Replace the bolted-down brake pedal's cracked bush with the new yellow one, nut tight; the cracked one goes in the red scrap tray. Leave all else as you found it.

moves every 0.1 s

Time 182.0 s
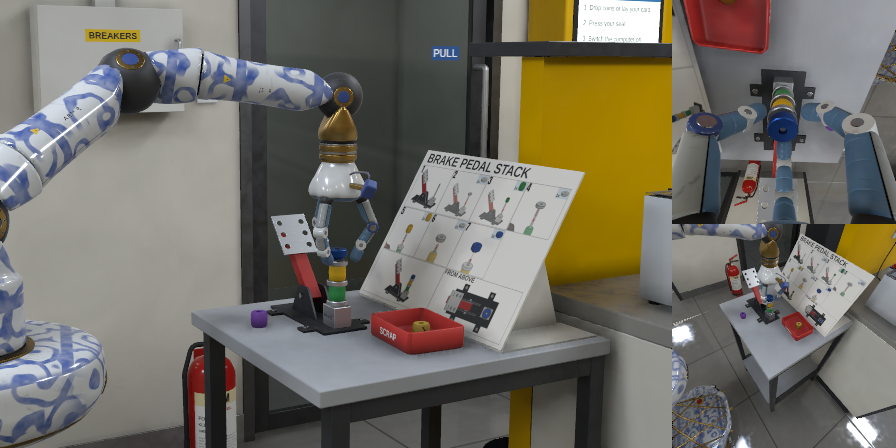C509 R501574636499600499400499492042t500471646i525514646m475515647e424503612

R500497501501477500500e521470455
R499497502501477499500e523479456
R499498502501476499500e526487455
R499498501500475499500e530496455
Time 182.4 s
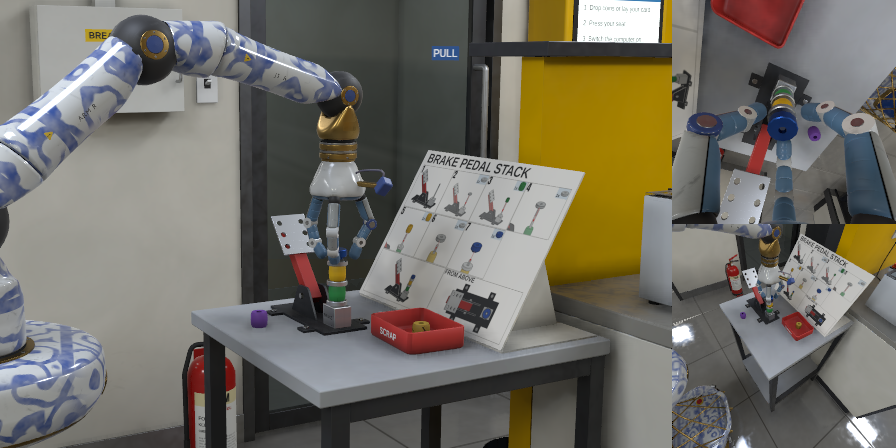C509 R501574636499600499409499458042t500471646i525514646m475515647e434494593

R499497501500476500500e531504457
R500497502501484500500e522506471
hold
hold
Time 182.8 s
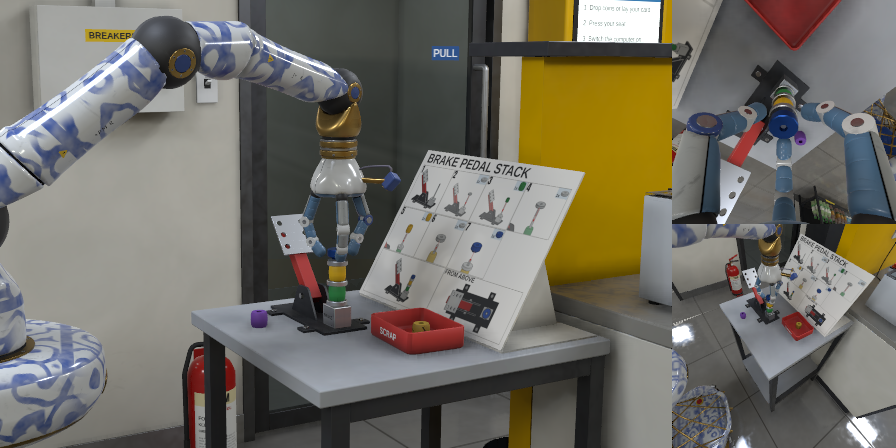C509 R501573636500600500421499438042t500471646i525514646m475515647e443495581

R499500501
Rt500502500i499499500m502499500
Rt500505500i496498500m505497500
hold
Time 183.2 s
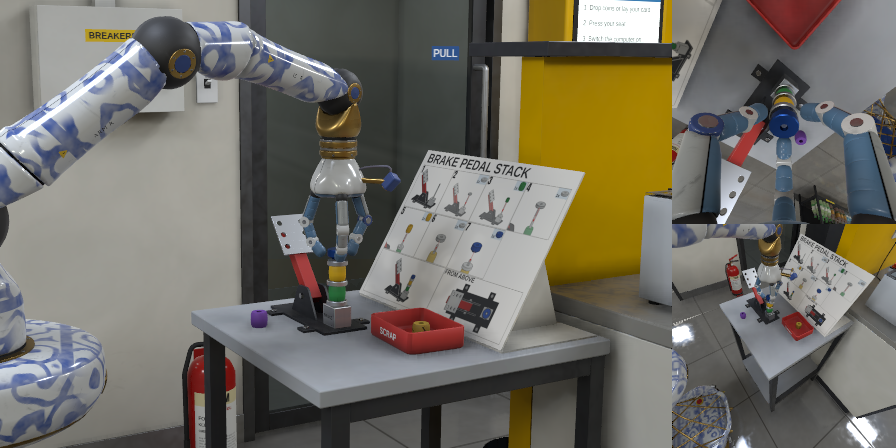C509 R501574636499600500421499439040t500472646i524514646m476514647e443495582

R500499500t500505500i496498500m505497500
Rt500505500i496498500m505497500
Rt500505500i496498500m505497500
Rt500499500i499499500m500500499
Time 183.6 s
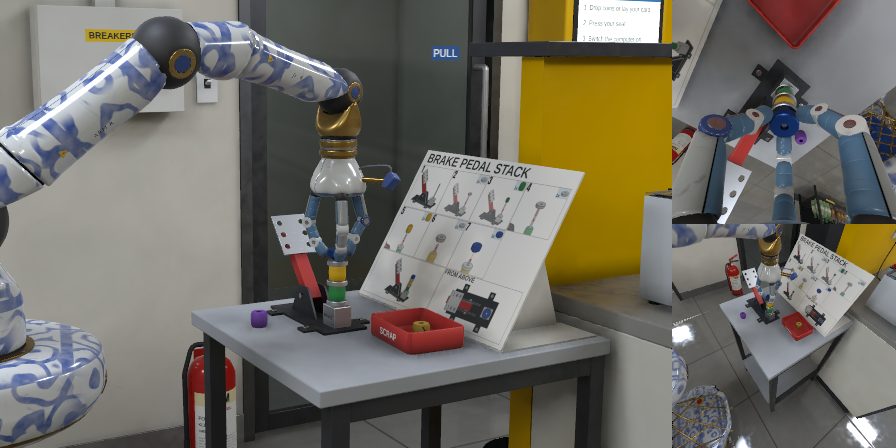C509 R501573636499600500421499439029t500478647i520512647m480511648e443495582

Rt500506497i492495496m510494495
Rt500514494i483490491m519489490
Rt500517492i480488489m522487488
R500499500500502500500t500513494i484491492m517490491
R500499500500522500500
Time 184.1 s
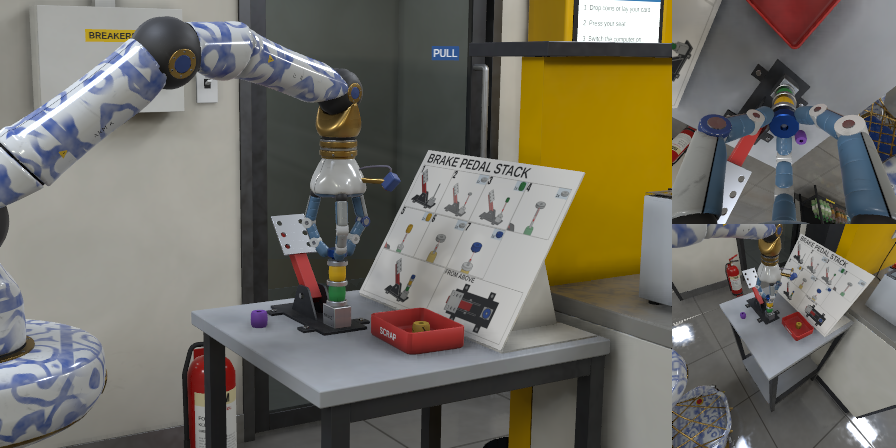C509 R501573636499600500420499439026t500479646i518511646m482511646e443495582

R500499500501545500500
R500499500501556500500t500514494i483491491m518488490
R500499500500558501500t500515493i480490489m520486488
R499499501500559501500t500517491i478489487m522485486
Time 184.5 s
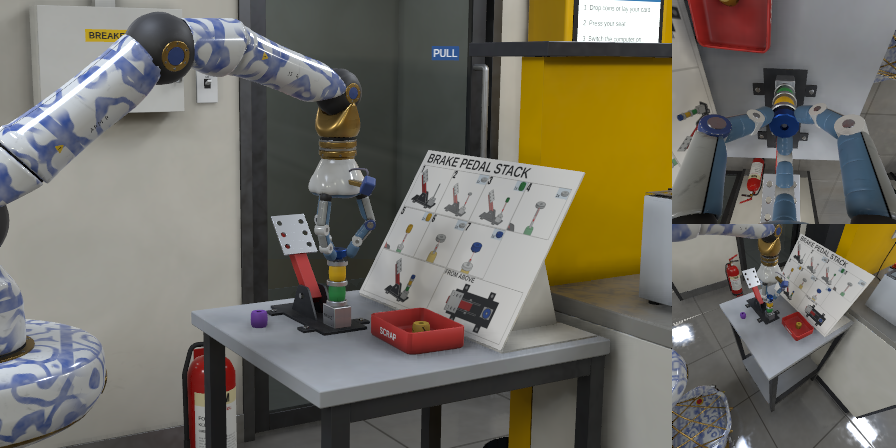C509 R501573636500600501400500510026t500479646i519510646m482511646e441494584

R499499501500559501500t500518491i477488486m523484485
R499499501500559501500
R500499501500559501500i477489487m522485486
R500499500500559501500
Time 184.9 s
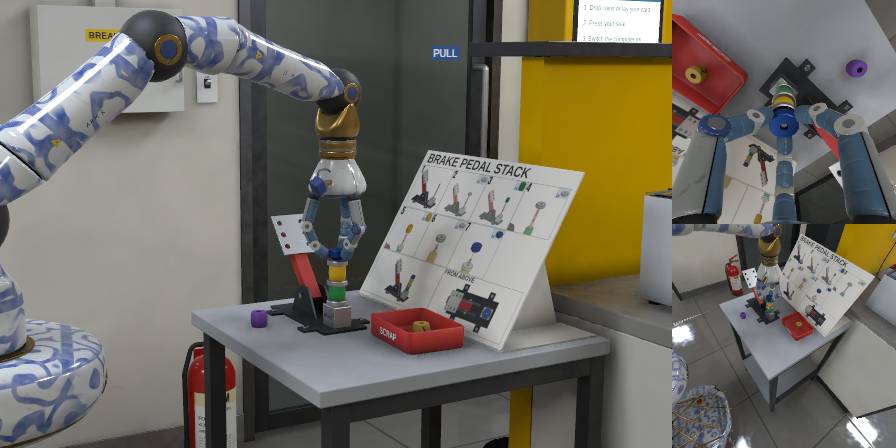C509 R501573636500600500444500583026t500479646i519510646m483511646e438493588

R499499501500559501500
R499499501500560501500
R500498501500559501500
R500498501500559501500
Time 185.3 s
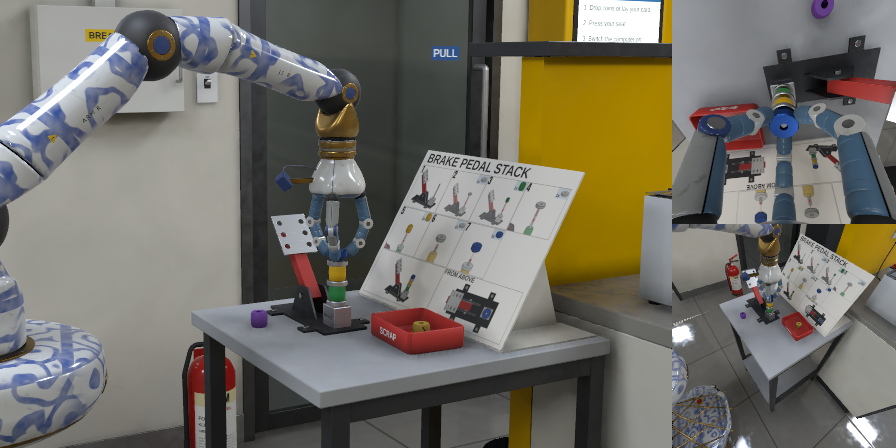C509 R501573636500600500528500596026t500479646i518510646m482511646e435493591

R499498501501559501500
R499498501501559501500
R499498501500559501500
R499498501500559501500
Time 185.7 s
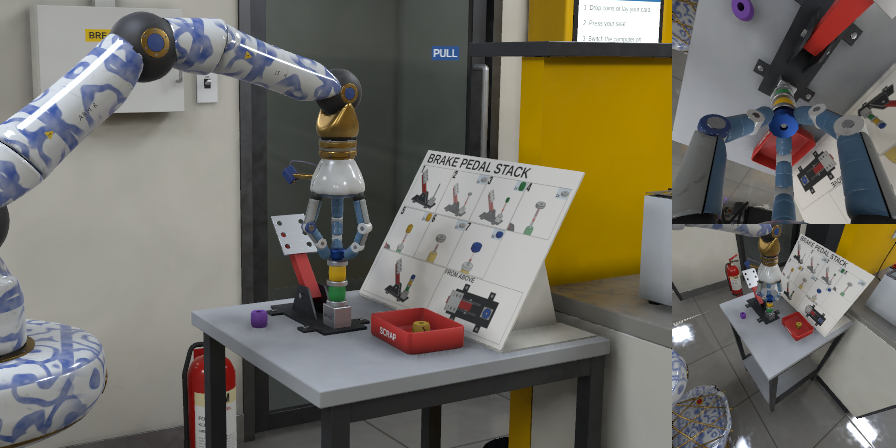C509 R501573636500600500592500540026t500479646i518510646m482510646e433493595

R499498501500559501500
R499498501500559501500i478489487m522484486e492504512
R499498501500559501500
R499498501500559500500
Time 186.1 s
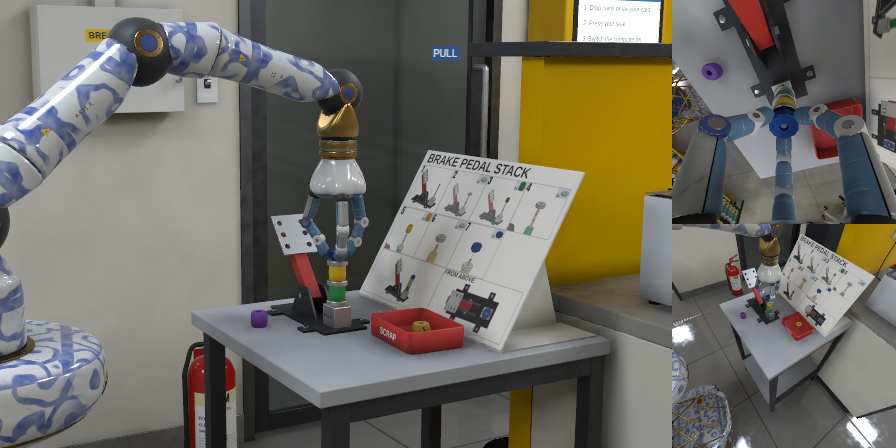C509 R501573636500600500589500455026t500479646i518511646m482510646e430495600

R499498501500559500500
R499498501500559501500
R499498501501560501500
R499498501500559500500
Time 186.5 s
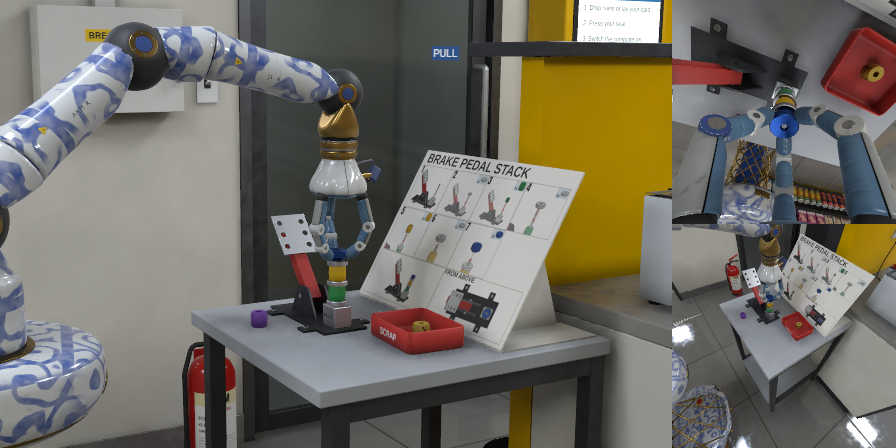C509 R501573636499600500522500402026t500480646i518511646m482510646e428496603

R499498501500559500500
R499498501500559501500
R499498501500558501500
R499498501500553501500
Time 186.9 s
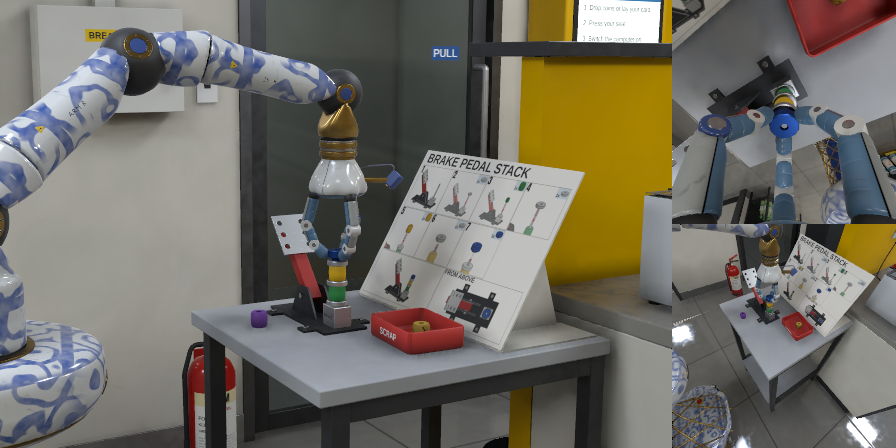C509 R501573636500600500440500420026t500480646i518511646m482511646e426498607

R499498501500548500500e495506510
R499499500500541501500e492515518
R499499500500529501500e491525526
R499500500499518501500e491533528
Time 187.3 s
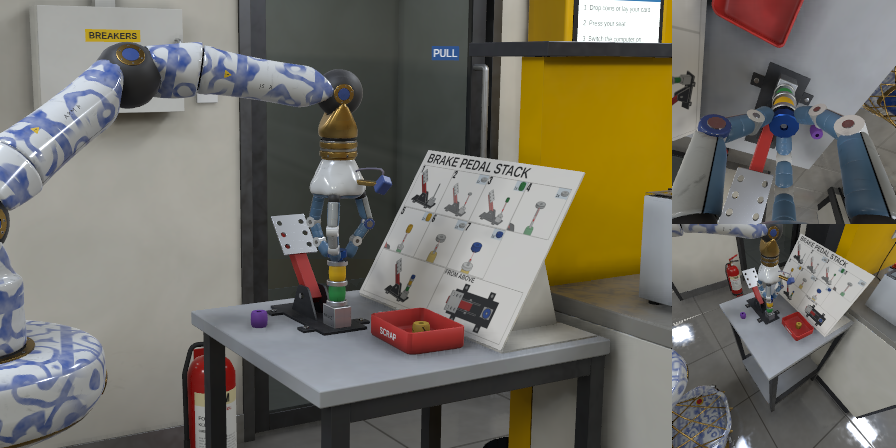C509 R501573636500600501405500468026t500479646i518510646m482510646e423505614

R500500498499514500500t500515493i481492490m518486489e495544530
R501500497500513500500t500513494i484493492m515488491e501561529
R500500499500508500500t500515493i483492491m518487489e507568521
R499500500t500517492i481489489m522486487e508546509
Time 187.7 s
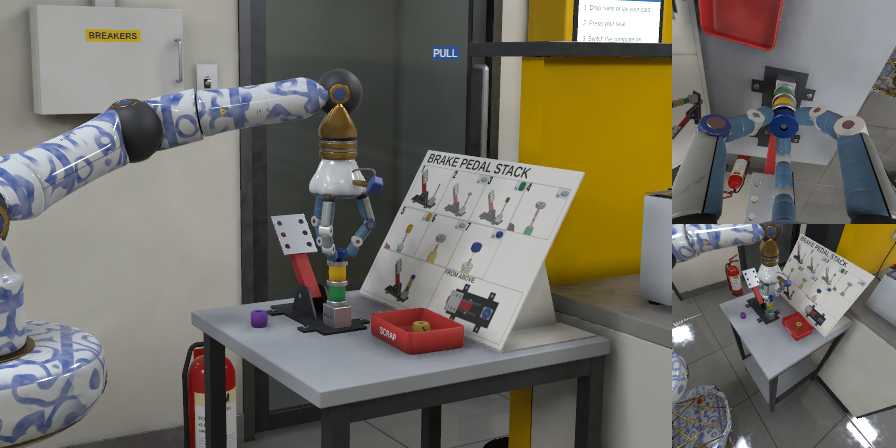C509 R501572637500600501401500485026t500479646i517511646m481510647e422528625

R499500500t500519491i479488487m524484485e505519502
Rm523485486
hold
Rt500513494i484491492m516489491
Rt500504499i495497498m505497498
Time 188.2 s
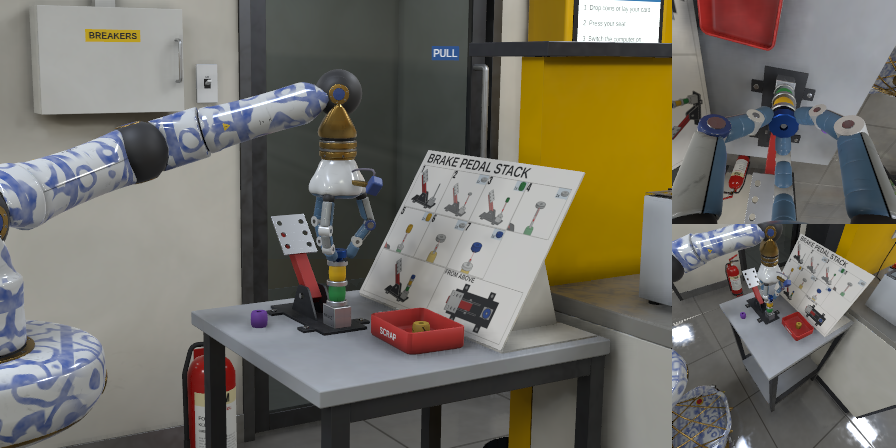C509 R501572637500600501401500485027t500478647i519511646m481510647e424533626

Rt500499500i501500500m499500500
Rt500499500i501501500m499501500
Rt500499500i501501500m499501500
Rt500499500i501501500m498501500
Rt500495500i504503500m495503500
Rt500494499i504503500m495503500
Rt500496500
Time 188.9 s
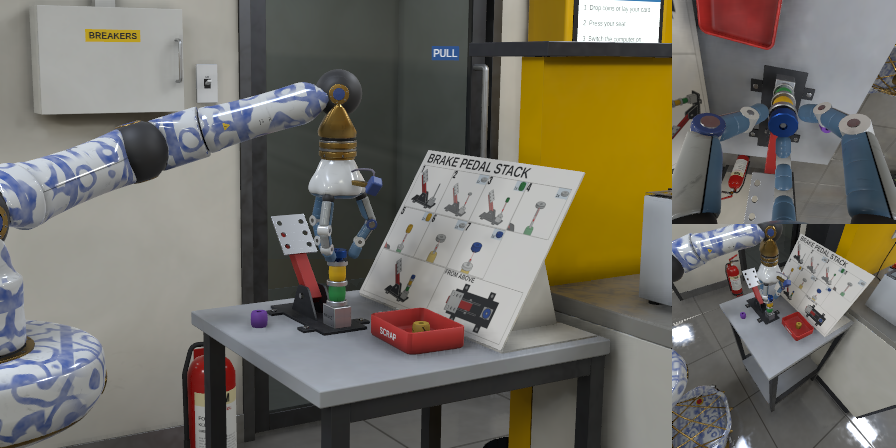C509 R501572637500600501401500485038t500472647i523514646m476513647e424532626

Rt500499500i502501500m499502500
R500500500500495500500
R500500500500474500500e496483498
R500499500500452499500
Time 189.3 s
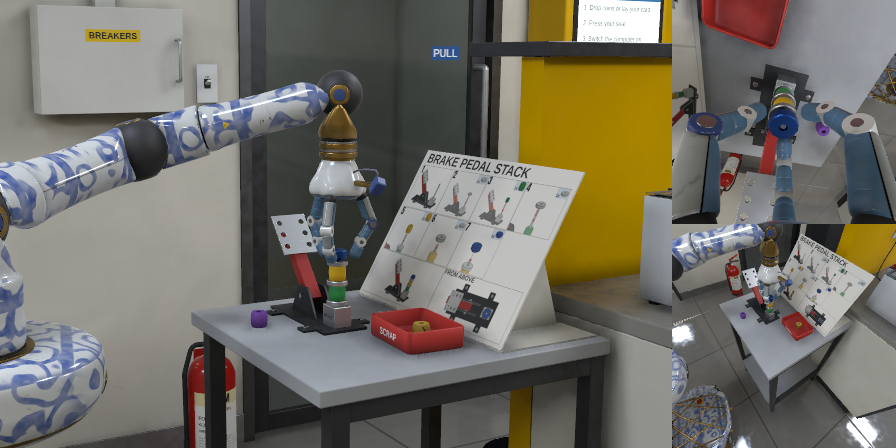C509 R501573637500600501405500469042t500471647i525514646m475515647e423530626

R499499500500443499500e495477496
R500500500500441499500
R500499501501441499500e498491498
R500499500501441499500
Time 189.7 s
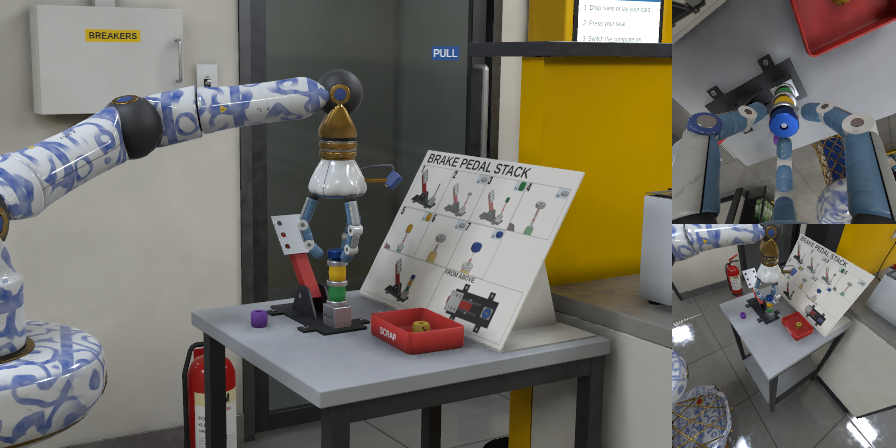C509 R501573637500600501461500408042t500471647i525514646m475515647e422523624

R500501500500441499500
R500500500500441499500e499496499
R500499500501440499500
R500500500501441499500e499496499
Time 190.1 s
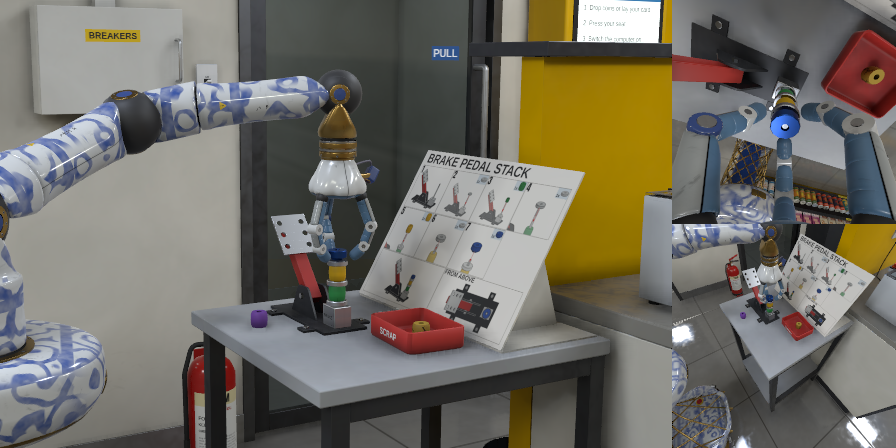C509 R501573637500600500546500411042t500471647i525514646m475515647e422520624

R500500499500441499500
R500500500500441499500
R500500500500441499500e500494498
R500500499500441500500
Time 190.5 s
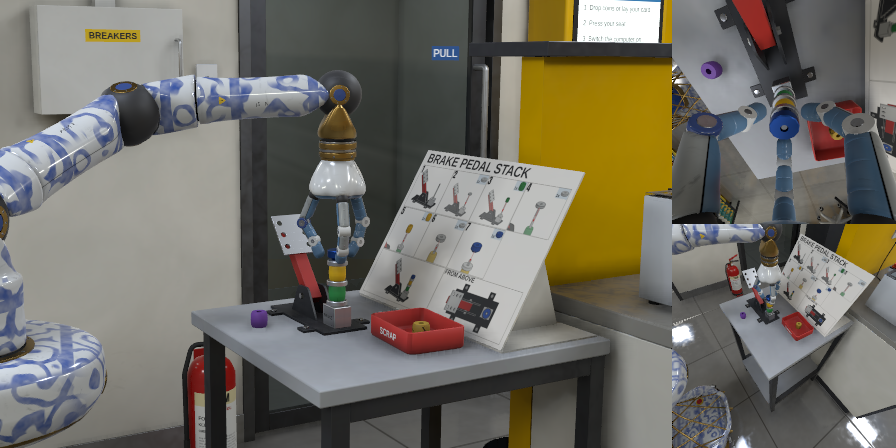C509 R501573637500600500598500478042t500471647i525514646m475515647e421518623

R500500500500441500500e500495497
R500500500501441499500
R499500500501441499500e499493497
R500499500500441499500
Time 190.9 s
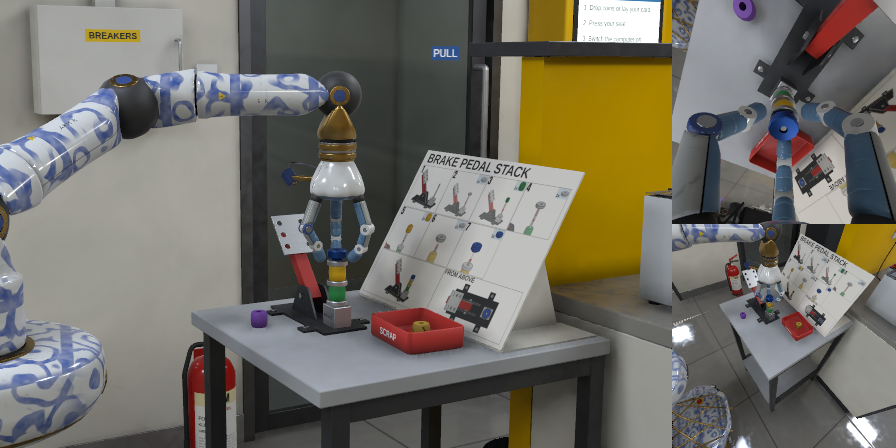C509 R501573637500600501579499561042t500471647i525514646m475515647e421515621

R500500499500441499500e501494497
R500500500500441499500
R500500500500442499500
R500500500500442499500e501493495
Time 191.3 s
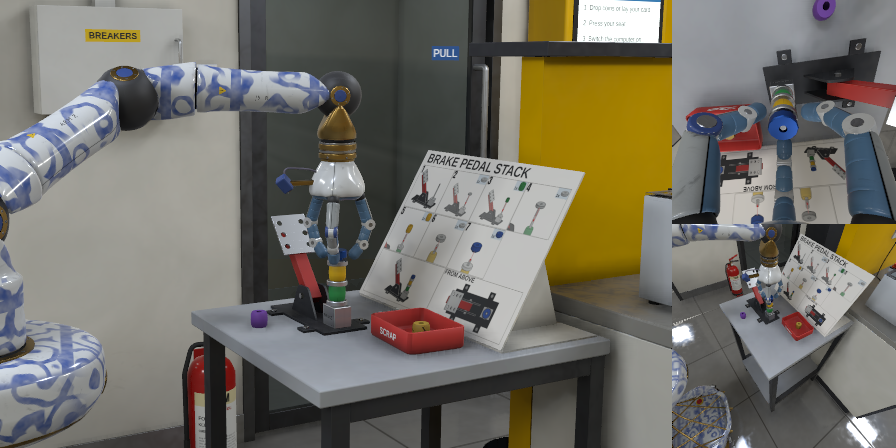C509 R501573637500600501505499600042t500471647i525514646m475515647e421511619

R500499500500441499500
R499500500500441499500e501493496
R500499500500441499500
R500500500500442499500
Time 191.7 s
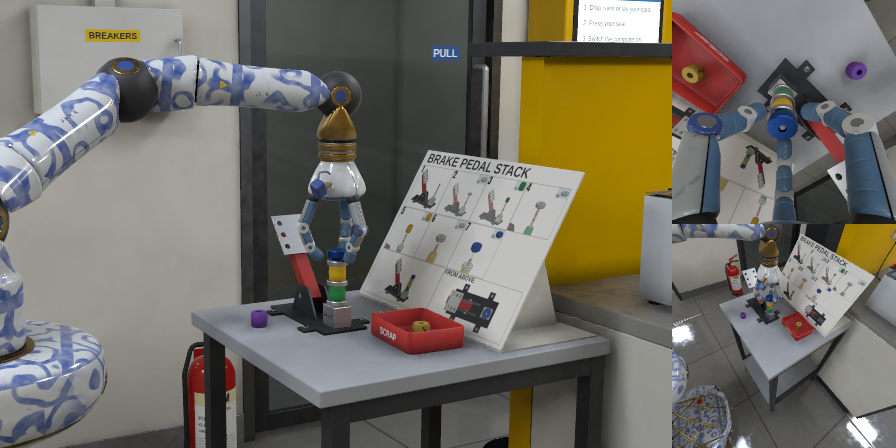C509 R501574637500600500426500568042t500471647i525514646m475515647e422508617

R500500500500441499500e502492494
R500500499500444499500
R500500499500457500500e505486486
R500500499500469500500e514474469
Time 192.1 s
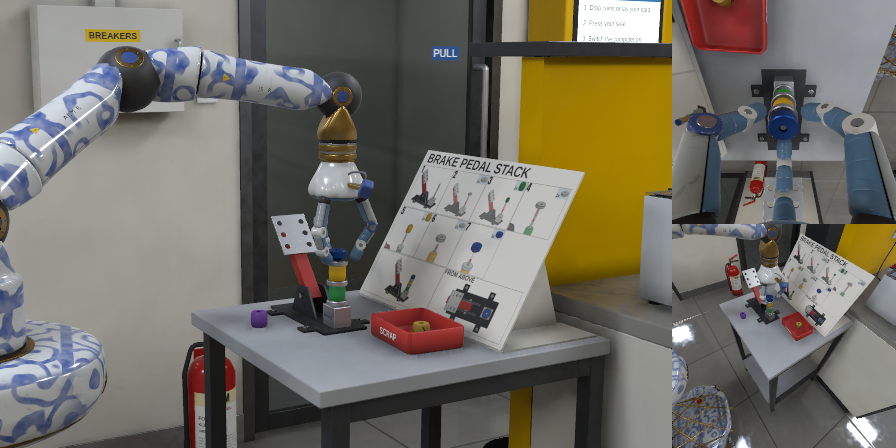C509 R501574636500600500400500496042t500471647i525514646m475515647e424504613

R500499499500474500500e521470456
R500497501501475499500e525475451
R499497502501475499500e527484452
R499497502501474499500e530494452
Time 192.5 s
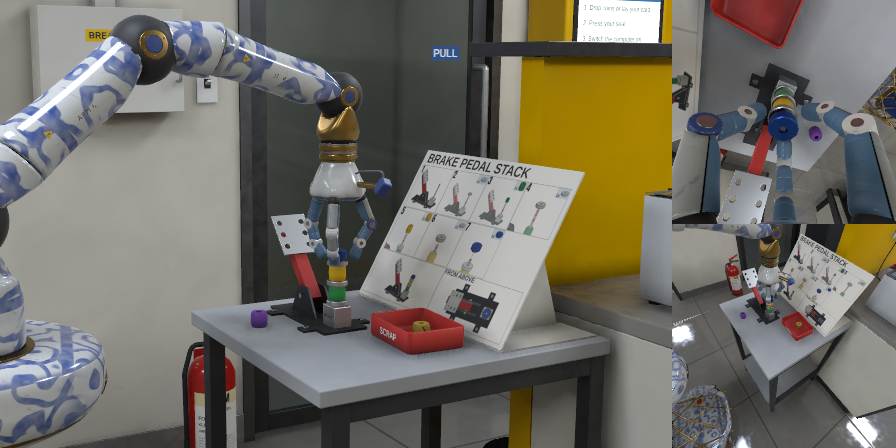C509 R501574636499600500409499459042t500471647i525514646m475515647e434494594

R499497502501475499500e531503456
R500497502501484500500e521506471
R500498501501494500500
hold
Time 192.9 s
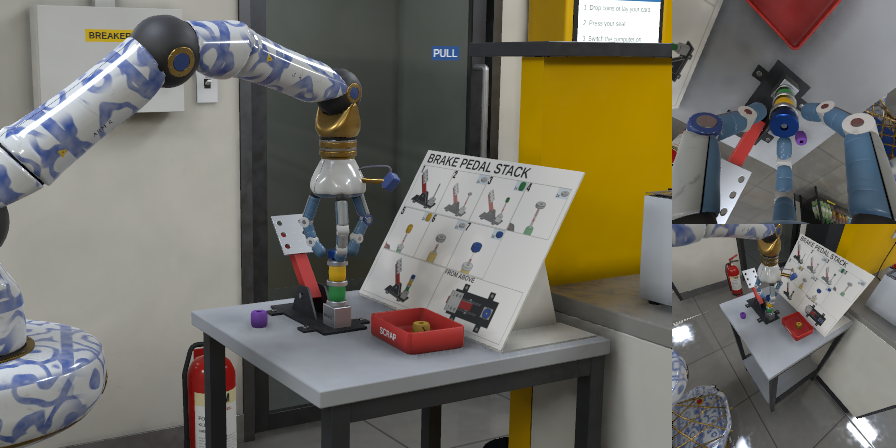C509 R501574636500600500421500439042t500471647i525514646m475515647e443495581

hold
Rt500502500i499499500m502498500
Rt500505500i496498500m505497500
Rt500505500
Rt500505500i496498500m505497500
